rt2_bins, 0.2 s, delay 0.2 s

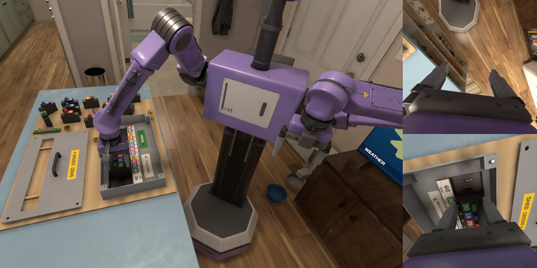R 436 -360 910, 0 0 -100, 70 -71 0, 58. L 301 197 1135, 0 0 -100, 0 100 0, 94. Base. Camera 806 108 1562, -70 -28 -66, -44 89 9

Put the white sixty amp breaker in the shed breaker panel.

0 96 103 135 128 128 120 97 128 128 128 128 128 128 0 128 128 128
